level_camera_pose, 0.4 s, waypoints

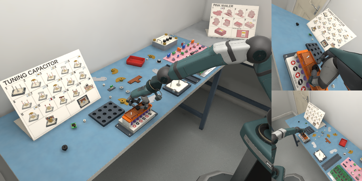R 31 712 796, 0 100 0, -96 0 28, 15, tips 19 26 106, 17 68 108, 7 44 70. Base. Camera 797, 2 60 80, 100 -3 0
R508678449500600500404500528015t500500500i500500500m500500500 B500500500

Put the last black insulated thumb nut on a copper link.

R508678449500600500404500529017t498498500m500500503
